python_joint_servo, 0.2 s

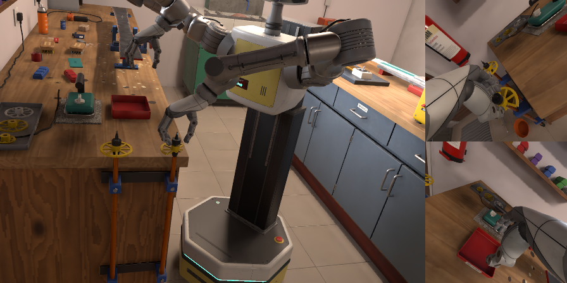R joints 93 88 -63 137 -97 99 -82, 429 -281 1057, 0 0 -100, 86 -50 0, 63, tips 12 11 134, 25 90 135, 6 91 135, -11 91 131. L joints 109 58 -106 106 -95 36 -139, 592 71 954, 0 2 -100, -81 59 1, 37, tips 14 -24 134, 25 -77 135, 7 -78 135, -11 -78 131. Torso joints 633. Base. Camera 1332 740 1450, -72 -53 -44, -64 76 14
right.servo_j([1.625, 1.537, -1.094, 2.394, -1.697, 1.734, -1.432])
right.gripper.move(0.063)
right.move_thumb(0.012, 0.011, 0.134)
right.move_index(0.025, 0.090, 0.135)
right.move_middle(0.006, 0.091, 0.135)
right.move_ring(-0.011, 0.091, 0.131)
left.servo_j([1.904, 1.004, -1.858, 1.850, -1.655, 0.634, -2.425])
left.gripper.move(0.037)
left.move_thumb(0.014, -0.024, 0.134)
left.move_index(0.025, -0.077, 0.135)
left.move_middle(0.007, -0.078, 0.135)
left.move_ring(-0.011, -0.078, 0.131)
torso.move(0.633)
base.move(0.000, 0.000, 0.000)

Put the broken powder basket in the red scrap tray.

right.servo_j([1.625, 1.537, -1.094, 2.395, -1.697, 1.735, -1.432])
right.move_thumb(0.012, 0.012, 0.134)
left.servo_j([1.851, 1.029, -1.833, 1.814, -1.524, 0.587, -2.672])
left.move_index(0.025, -0.078, 0.135)
